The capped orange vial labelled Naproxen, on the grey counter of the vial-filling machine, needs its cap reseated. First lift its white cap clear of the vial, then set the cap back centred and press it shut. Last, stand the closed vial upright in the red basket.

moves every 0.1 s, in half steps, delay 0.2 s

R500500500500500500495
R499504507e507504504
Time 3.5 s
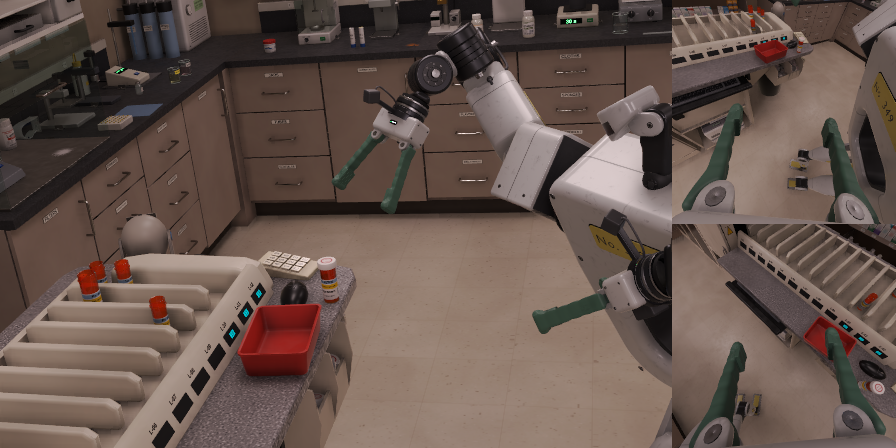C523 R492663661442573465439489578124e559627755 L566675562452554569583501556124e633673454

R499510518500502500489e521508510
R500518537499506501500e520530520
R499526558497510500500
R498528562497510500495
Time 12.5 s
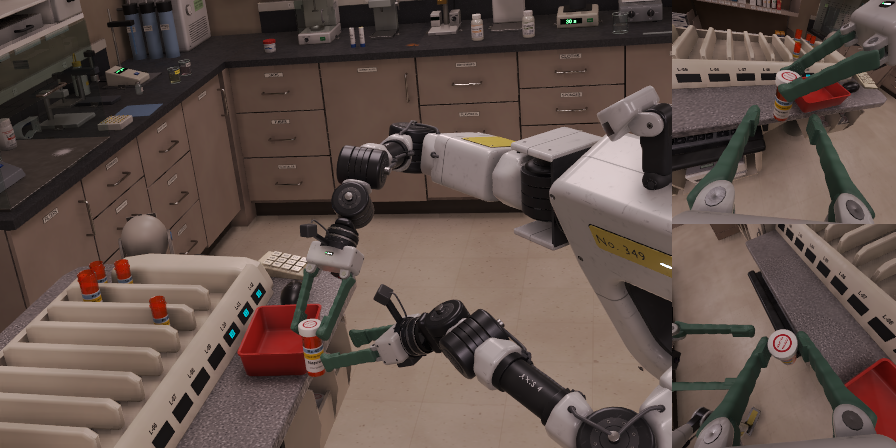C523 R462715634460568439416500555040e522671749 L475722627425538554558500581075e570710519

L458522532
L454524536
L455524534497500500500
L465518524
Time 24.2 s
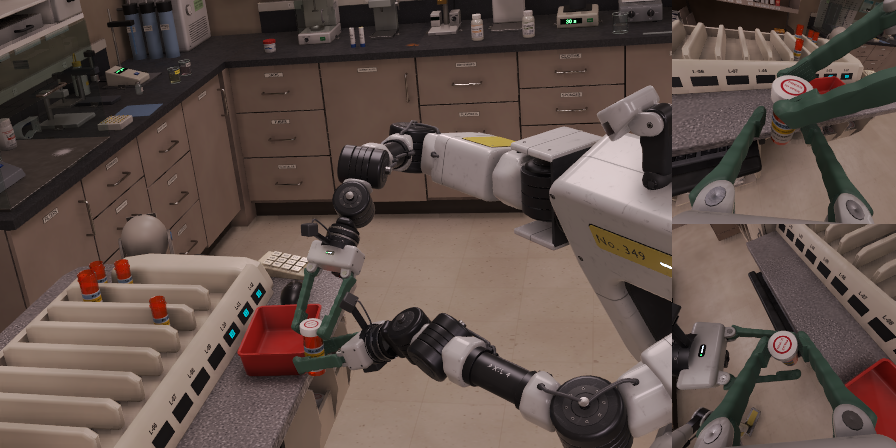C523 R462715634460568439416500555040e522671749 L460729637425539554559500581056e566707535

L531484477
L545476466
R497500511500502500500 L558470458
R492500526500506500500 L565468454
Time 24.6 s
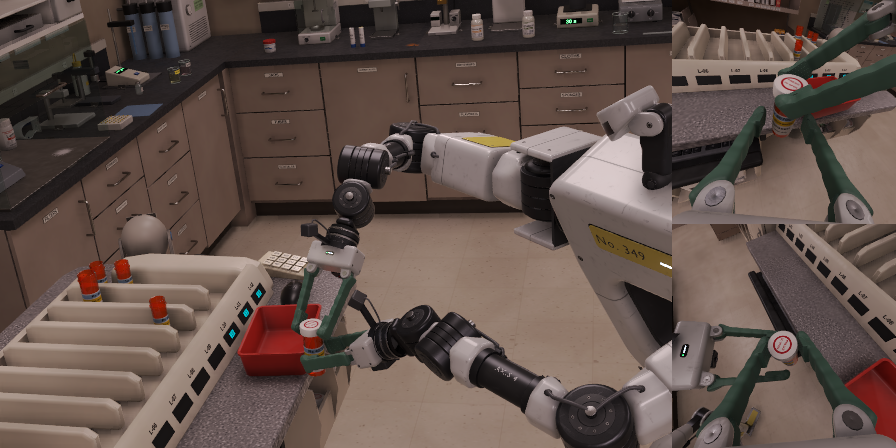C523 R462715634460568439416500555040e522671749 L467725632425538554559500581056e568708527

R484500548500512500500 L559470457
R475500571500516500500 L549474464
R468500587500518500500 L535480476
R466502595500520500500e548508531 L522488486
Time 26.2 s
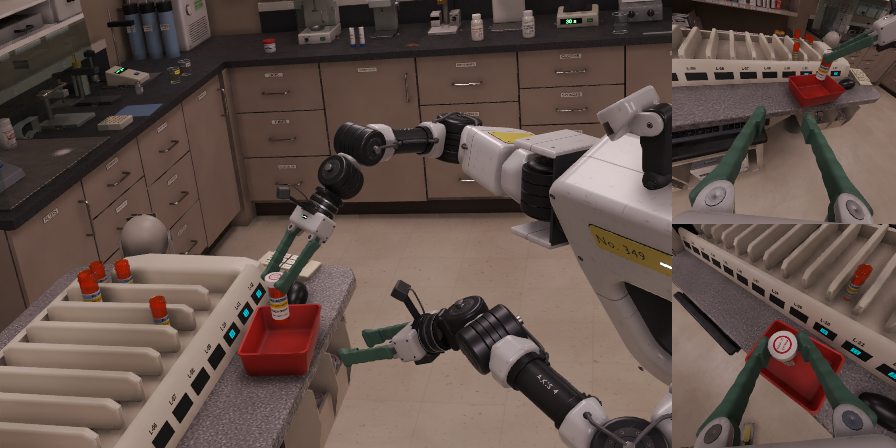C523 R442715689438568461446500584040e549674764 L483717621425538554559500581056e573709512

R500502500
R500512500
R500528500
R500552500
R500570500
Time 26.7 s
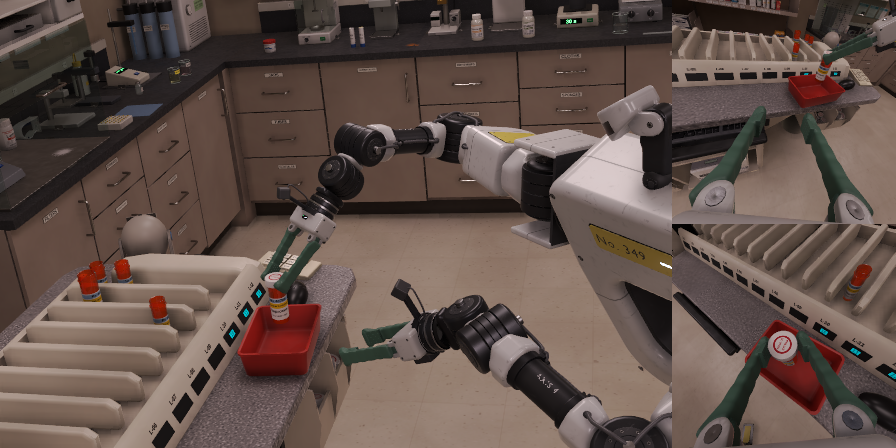C523 R442717690438568461446500584040e549674764 L483717621425539554559500581056e573709512

R500568500
R501558501e504506501
R501540501e499508499
R500522500
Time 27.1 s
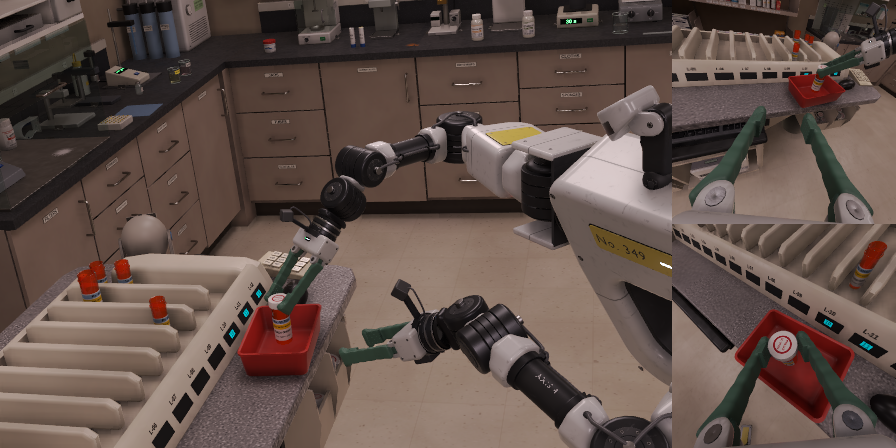C523 R442731689438568461446500584040e550674764 L483717621425539554559500581056e573709512

hold
hold
hold
R501506499501500499525
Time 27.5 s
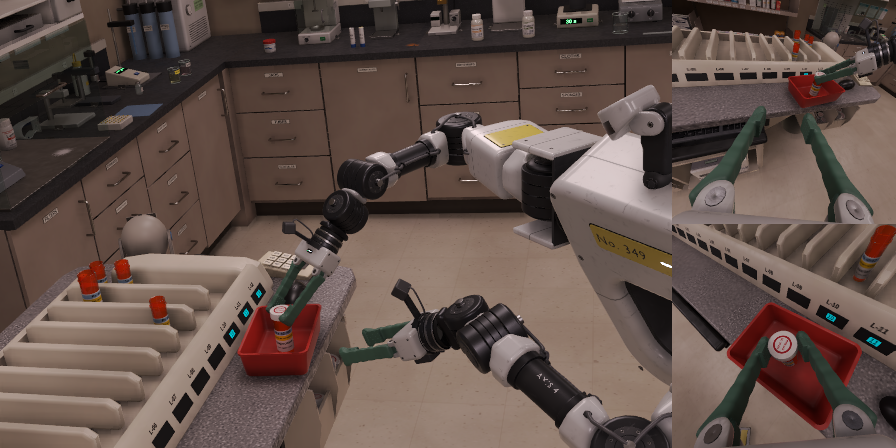C523 R442735690438567461446500584040e551674764 L483717621425538554559500581056e573709512

hold
hold
hold
hold
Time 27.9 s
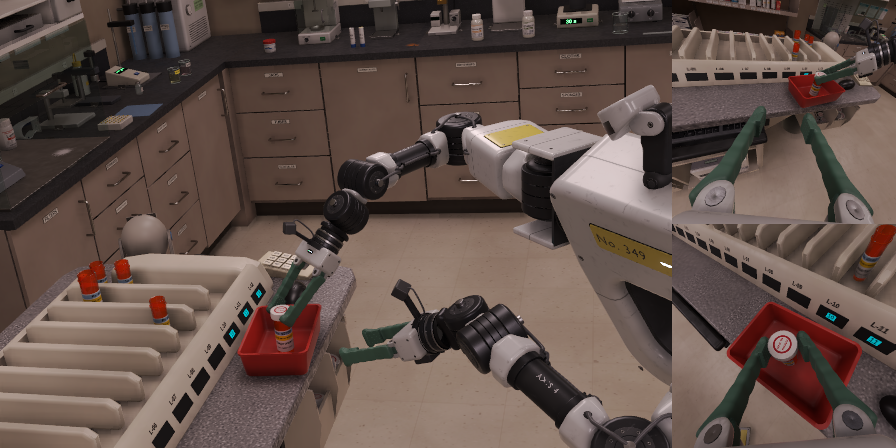C523 R443736689438568461447499584051e551674764 L483717621425539554559500581056e573709512

R500500500
R501498501
R504492504
R511480508
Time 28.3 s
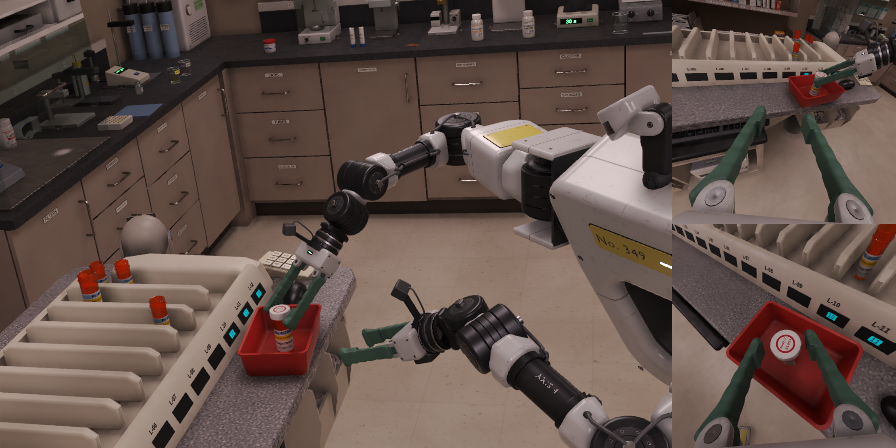C523 R443736690438568461447499584065e551674764 L483717621425539554559500581056e573709512

R524462515
R537446522
R544432526
R547428529e544506509
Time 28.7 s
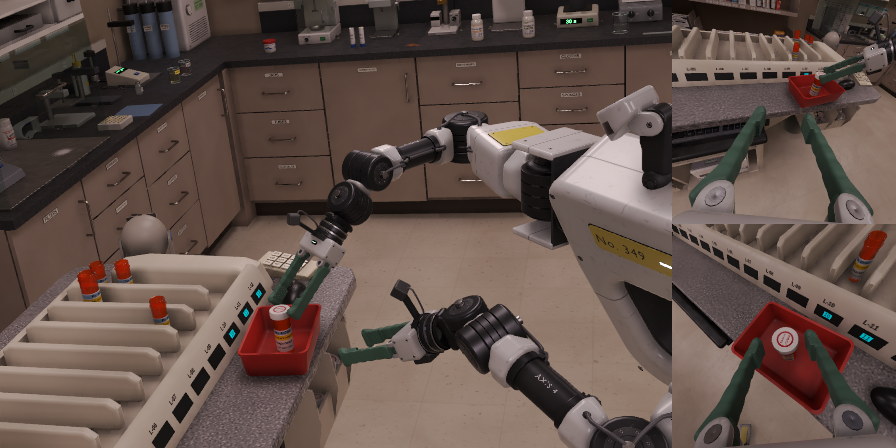C523 R448728693438568461447499585065e557674766 L483717621425539554559500581056e573709512

R543432528
R537440525
R527458518
R516476510
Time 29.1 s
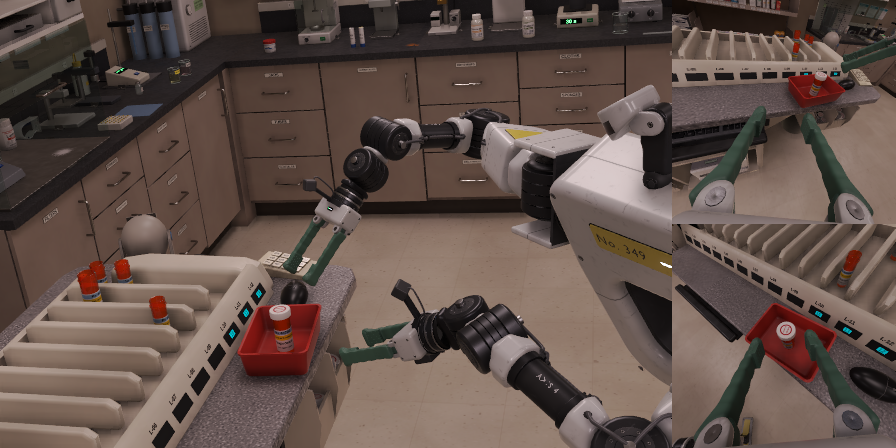C523 R457713699438568461447499585065e566674768 L483717621425538554559500581056e573709512

R507490504
hold
hold
hold
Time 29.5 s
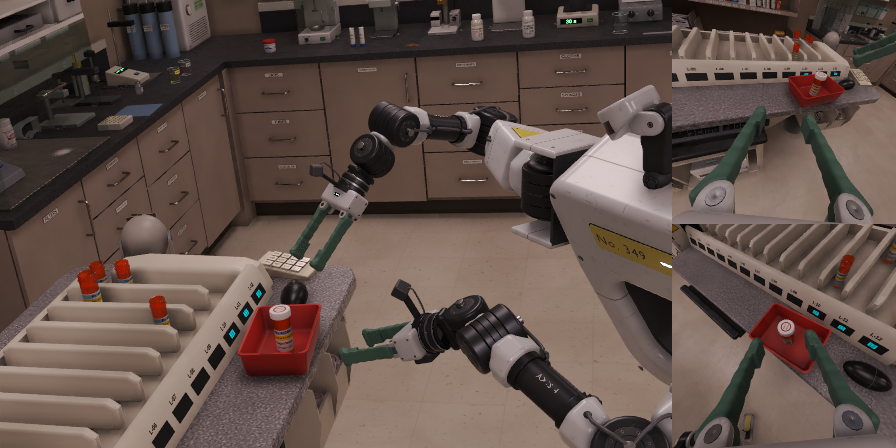C523 R460710700438568461447499585065e568674768 L483717621425539554559500581056e573709512

hold
hold
hold
hold
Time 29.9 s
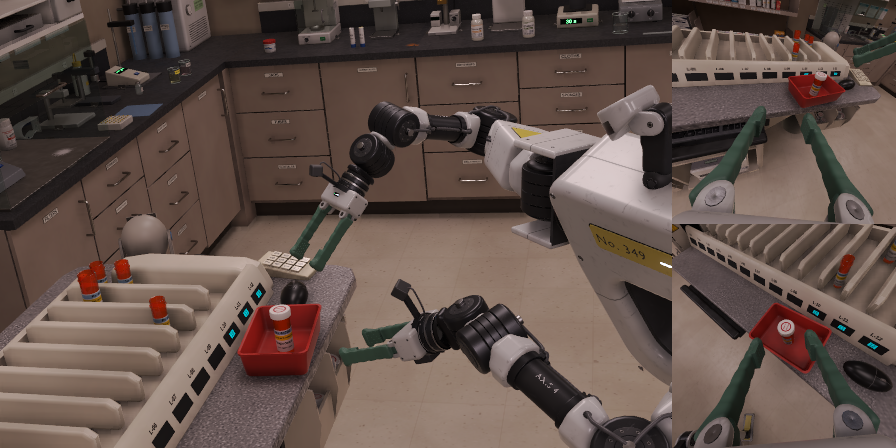C523 R459710700438568461447499584065e568674768 L483717621425539554559500581056e573709512

hold
hold
hold
hold
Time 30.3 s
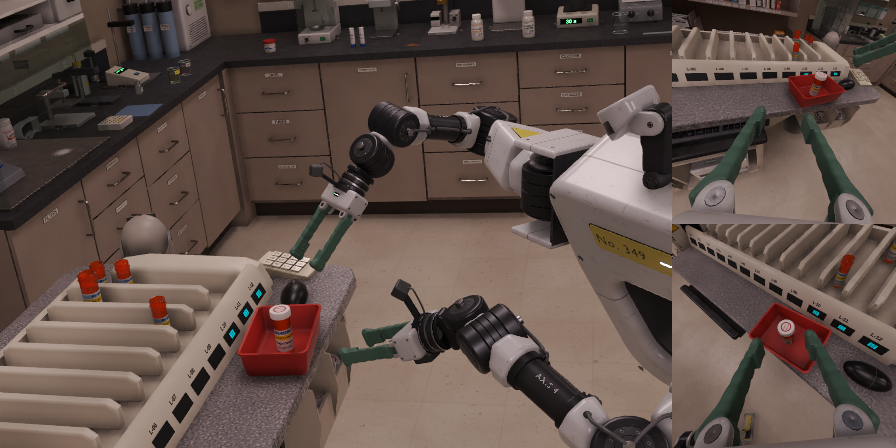C523 R459710700438568461447499584065e568674768 L483717621425539554559500581056e573709512

done
